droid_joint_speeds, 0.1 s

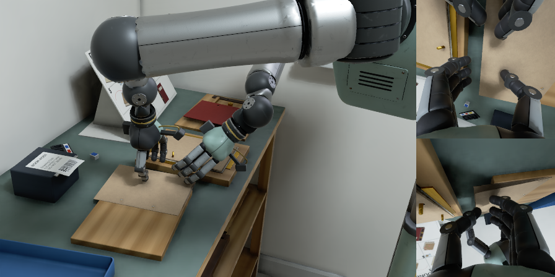R joints 67 17 -115 111 -12 -62 27, 454 110 57, 59 42 -69, -44 88 16, 14, tips 0 -17 145, 23 15 147, 0 15 147, -23 15 147. L joints 81 38 -105 94 -56 -5 72, 541 138 52, 7 -23 -97, -30 92 -24, 54, tips 0 37 145, 23 -35 146, 0 -35 146, -23 -35 146. Torso joints 814. Base. Camera -74 935 654, 44 -77 -46, -86 -51 5

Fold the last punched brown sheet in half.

[-0.01, -0.02, 0.02, -0.01, -0.02, -0.01, 0.00, 0.89, 0.000, 0.000, 0.000, 0.000, 0.000, 0.000, 0.000, 0.000, 0.000, 0.000, 0.000, 0.000, 0.04, 0.53, -0.09, 0.31, 0.07, 0.01, -0.24, 0.57, 0.000, 0.000, 0.000, 0.000, 0.000, 0.000, 0.000, 0.000, 0.000, 0.000, 0.000, 0.000, -0.005, 0.000, 0.000, 0.00]
